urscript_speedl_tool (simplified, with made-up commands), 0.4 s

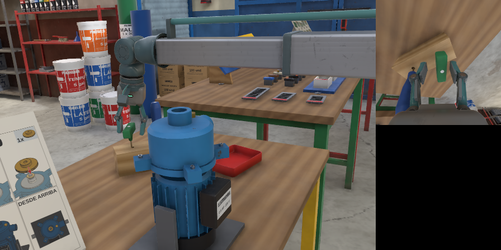R -180 321 966, -13 99 11, -99 -13 5, 52. Base. Camera 451, -2 31 95, 100 5 0

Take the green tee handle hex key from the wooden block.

speedl(in_tool([0.001, -0.004, 0.038, 0.00, 0.00, 0.00]), a=5)
rq_move(117)
set_base([0.000, 0.000, 0.000])
